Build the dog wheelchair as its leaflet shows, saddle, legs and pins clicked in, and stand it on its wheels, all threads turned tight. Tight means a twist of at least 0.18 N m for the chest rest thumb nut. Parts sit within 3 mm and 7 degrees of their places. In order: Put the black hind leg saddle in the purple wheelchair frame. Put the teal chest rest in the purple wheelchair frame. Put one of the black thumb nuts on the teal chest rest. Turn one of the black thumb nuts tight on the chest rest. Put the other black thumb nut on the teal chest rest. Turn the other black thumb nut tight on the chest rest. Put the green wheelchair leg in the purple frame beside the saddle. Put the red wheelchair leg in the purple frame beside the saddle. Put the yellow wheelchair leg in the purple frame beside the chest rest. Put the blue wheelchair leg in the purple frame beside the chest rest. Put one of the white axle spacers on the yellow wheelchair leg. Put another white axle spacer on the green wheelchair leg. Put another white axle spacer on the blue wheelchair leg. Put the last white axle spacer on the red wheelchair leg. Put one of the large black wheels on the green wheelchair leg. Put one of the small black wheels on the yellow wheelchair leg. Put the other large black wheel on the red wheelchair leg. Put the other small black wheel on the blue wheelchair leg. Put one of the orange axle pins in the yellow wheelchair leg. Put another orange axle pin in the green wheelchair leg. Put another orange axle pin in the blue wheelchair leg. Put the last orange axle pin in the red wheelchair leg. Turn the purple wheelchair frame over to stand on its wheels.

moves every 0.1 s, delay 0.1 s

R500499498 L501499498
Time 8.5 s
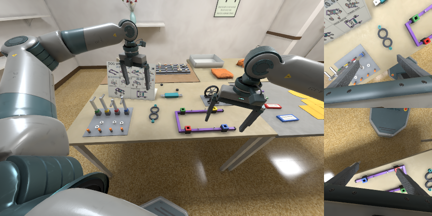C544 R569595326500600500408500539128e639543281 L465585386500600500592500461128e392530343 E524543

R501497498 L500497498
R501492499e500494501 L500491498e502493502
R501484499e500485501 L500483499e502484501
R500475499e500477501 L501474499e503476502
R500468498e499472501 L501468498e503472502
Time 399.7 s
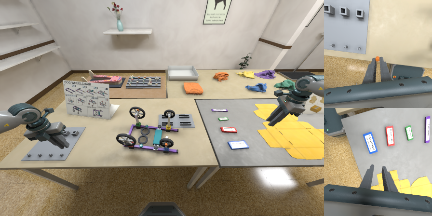C544 R664628357500600500535500594027e663545273 L368644322499600500596501529013e337559243 E500543

L577482501500511499500
L577483500500511499500
L577482500500511499500
L578482500499511499500
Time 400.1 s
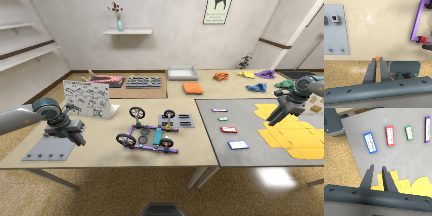C544 R664628357500600500535500594027e663545273 L394638323499600501599501516013e339562256 E500543

L578482500499511499500e526510564
L577482500499511499500e531506567
L576482500500511499500
L574484500500510499500
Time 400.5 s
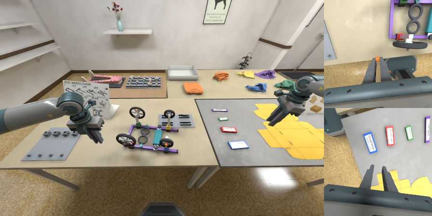C544 R664628357500600500535500594027e663545273 L420632324499600500600501503013e347565277 E500543

L568489500500510499500
L557499501500508500500
L541511502500506500500
L526520503
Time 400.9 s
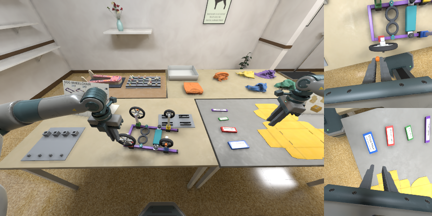C544 R663628357500600500535500594027e663545272 L444630325499600500600501492013e363568301 E500543

L512523503500502499500
L504519501
L500511500
hold
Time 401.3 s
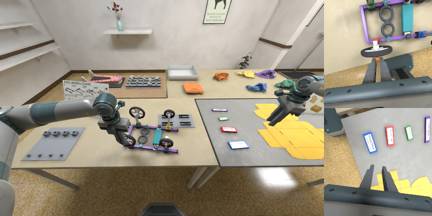C544 R663628357500600500535500594027e663545272 L448636326500600500600500490013e366572303 E500543

hold
hold
hold
hold
hold
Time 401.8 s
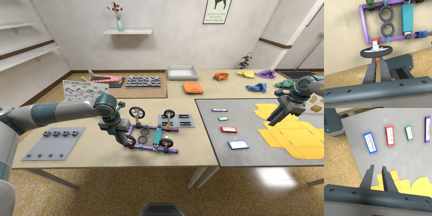C544 R663628357500600500535500594027e663545272 L448637326500600500599500490013e366573303 E500543

L498499499
L497499499
hold
hold
hold
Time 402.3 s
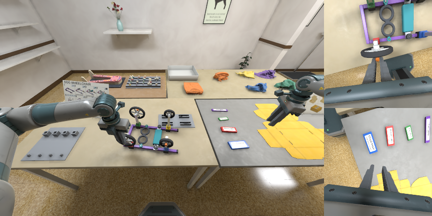C544 R663628357500600500535500594027e663545273 L447637326500600500599500490013e366573303 E500543

L499501500
L500502501
L500504501
L499505500
L499507499
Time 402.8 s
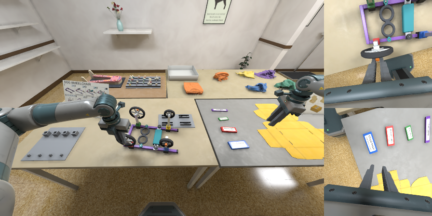C544 R663628357500600500535500594027e663545273 L447638327500600500599500490013e366573303 E500543

L499508499
L499507499
hold
hold
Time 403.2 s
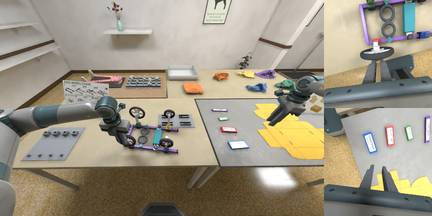C544 R663628357500600500535500594027e663545273 L447640327500600500599500490013e366574303 E500543

hold
L499506499
L499510498
L499514498
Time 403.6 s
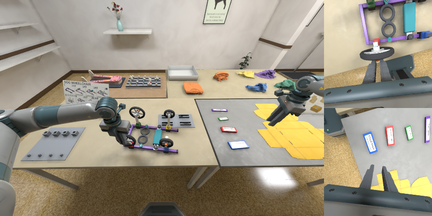C544 R663628357500600500535500594027e663545273 L447641327500600500599500490013e366575303 E500543

L499513499
hold
hold
hold
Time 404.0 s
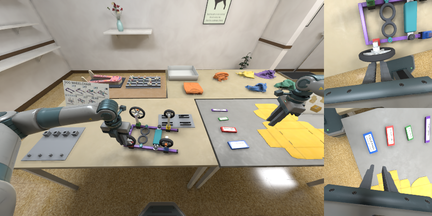C543 R663628357500600500535500594027e663545273 L447644328500600501599500490013e366576303 E500543

L499502498
L499497498
hold
L499497498
hold
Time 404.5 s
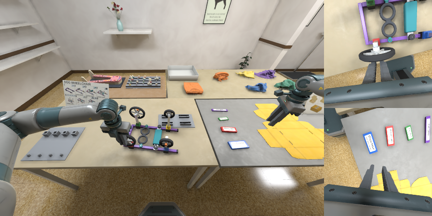C544 R663628357500600500535500594027e663545273 L447643327500600500599500490013e366576302 E500543

hold
L499497499
hold
hold
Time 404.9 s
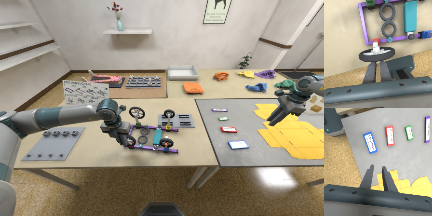C544 R663628357500600500535500594027e663545272 L447643327500600500599500490013e366576302 E500543

L499499499
L499500499501500500512
L499501499
hold
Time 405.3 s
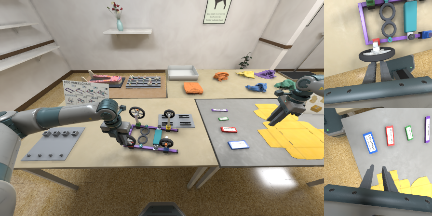C544 R663628357500600500535500594027e663545272 L447643327500600500599500490025e366576302 E500543

L499495498e499495501
L499487497e499490502
L498474496
L498462494
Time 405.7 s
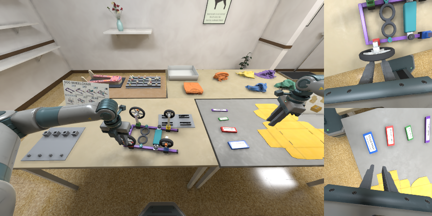C544 R663628357500600500535500594027e663545272 L447642327500600500599500490025e366575302 E500543

L494458488
L488461479
L483472473
L480483470
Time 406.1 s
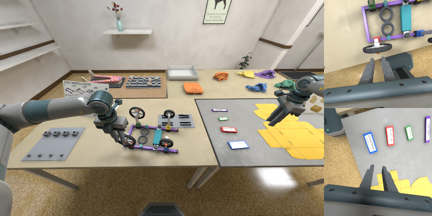C544 R663628357500600500535500594027e663545272 L446629323500600501599500490025e363568301 E500543

L484491476
L490496486
hold
hold
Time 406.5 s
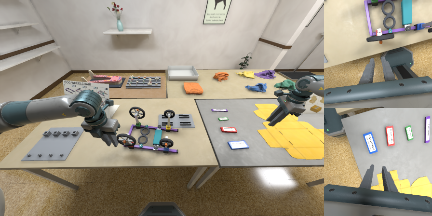C544 R664628357500600500535500594027e663545273 L441625316500600501599500490025e359565296 E500543

hold
L499500498
B501500500
B508504500
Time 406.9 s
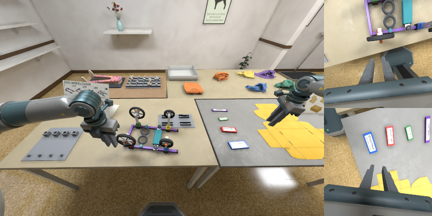C544 R663628357500600500535500594027e663545273 L441625315500600500599500490025e358565296 E500543

B520509500
B533515500
B542518500
B547521499
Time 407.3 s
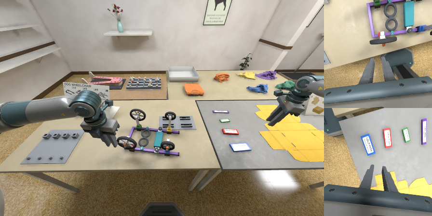C543 R663628358500600500535500594027e662545276 L440625316500600501599501490025e357566298 E500543

B547521499
B542519500
B532514500
B519508500
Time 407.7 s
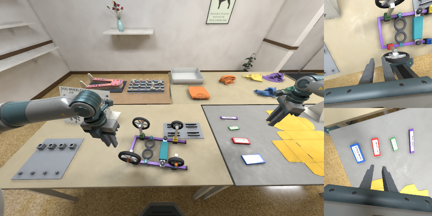C544 R664628356500600499535501594027e664545271 L441625315500600500599500490025e359565294 E500543

hold
hold
hold
hold
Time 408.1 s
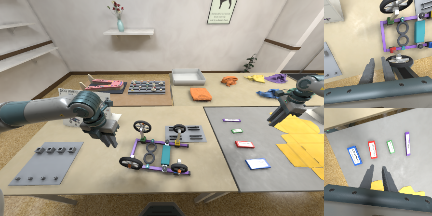C544 R664628356500600500535500594027e664545271 L441625314500600500599500490025e358565295 E500543

hold
hold
hold
hold
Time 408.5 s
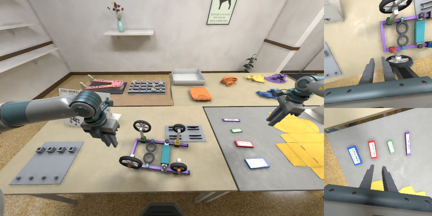C544 R663628357500600500535500594027e663545273 L441625315500600500599500490025e358565295 E500543

hold
hold
hold
hold
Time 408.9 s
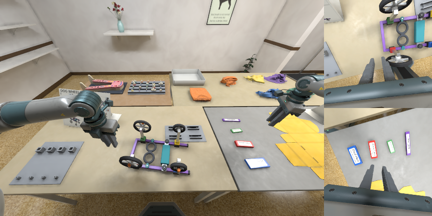C544 R663628357500600500535500594027e663545273 L441625315500600501599500490025e358565296 E500543

R486503494501499504529 L500505503499495495532
R472508487501498508500 L502510508498489490500
R451515477502497514500 L503518515496481483500
R436519472503497519500 L505523520494475478500
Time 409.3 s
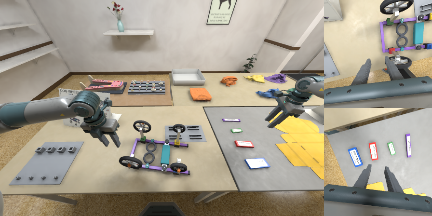C544 R660630355496600500534501594057e664546271 L441627316504600499600496495057e357566293 E500543

R426522468504496522500 L506526524491471475500
R423522467504496524500 L506527526489470474500
R422522466504496524500 L506526527487470474500
R422523466504496525500 L506526527485471475500
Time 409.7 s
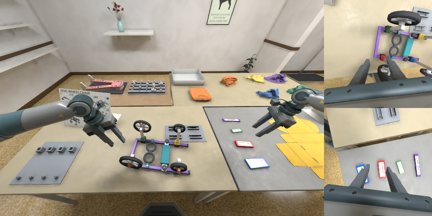C544 R638637346474597503529505596056e667551261 L443635324531595495592471526057e350572282 E500543

R422522466505496525500 L506526526482472475500
R422522466505496525500 L506525527480473475500
R423521466506496524500e502509492 L505525527478475475500
R423521466506497524500e500508501 L505524526476477475500
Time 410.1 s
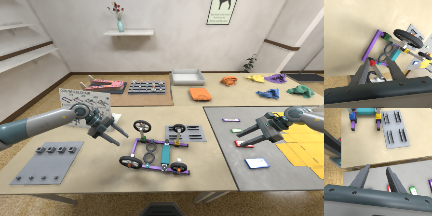C544 R612645334448586505523508597056e669556254 L445644333559580493567456561057e349579275 E500543

R423520466506497524500 L504524526475479476500
R424520466506497524500 L504523526473480476500
R427520467506497523500 L504522526472483477500
R430519468506498522500 L504521525472485478500
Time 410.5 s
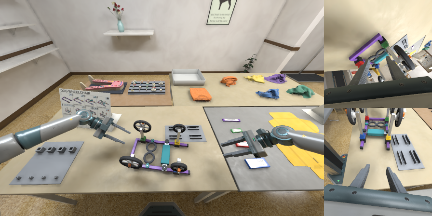C544 R587652322427568507516507598056e669559255 L447652342582557490536464586057e353590276 E500543

R435518470506498521500e492529525 L505520522475489481500e531537519
R439517471506499519500e490534524 L506519518478491483500e532533519
R442517473506499518500e488542521 L509519514481494486500
R441518474506499518500e485550519 L514522510485495489500
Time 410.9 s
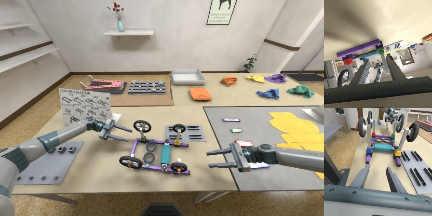C544 R564659312412547508512504599056e666567262 L448659350594532489516486598057e363603282 E500543

R441520476506499517500e482557516 L519524506489497492500
R445522481504500514500e479558513 L521522501
R452524488503500509500e479555507 L519518499
R463522494502500505500e482545503 L512510498499500500500
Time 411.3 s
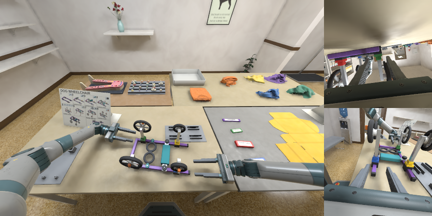C544 R545665304405529509510501599056e661585268 L454667353598519490511499599057e373613287 E500543

R474518498e486533500
R486510499
hold
hold
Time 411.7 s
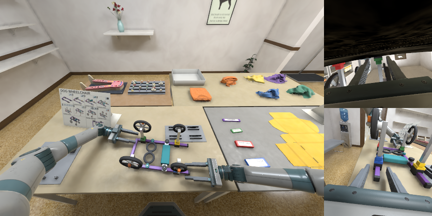C544 R534672302403524510510500600056e655598268 L457670353598519489511500599057e376615288 E500543

hold
hold
L500499499
hold
L501499499
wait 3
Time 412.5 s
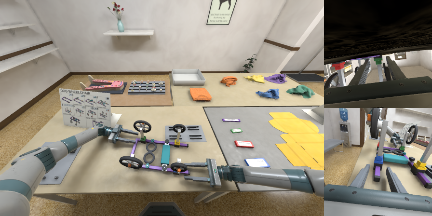C544 R534672302404524510510500599056e655598268 L457670353598519490511500599057e376615288 E500543

R499499499 L501499499
R495499500 L505499498
R489499501 L510499497
R479499502500500501500e492515502 L519500496501499500500
R471499502e488520505 L527501495
